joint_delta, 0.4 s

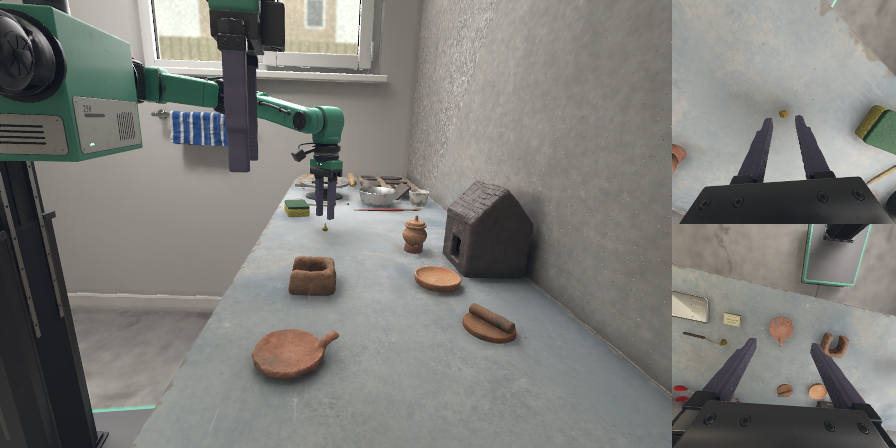R joints -8 116 22 116 119 -90 33, 398 -333 247, 0 0 -100, 0 100 0, 80. L joints 85 36 -97 86 86 -80 86, 534 162 49, 0 0 -100, -58 82 0, 32. Torso joints 728. Camera 441 -699 284, 13 95 -29, 99 -13 3

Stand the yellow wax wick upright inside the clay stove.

L468489491478479531494500
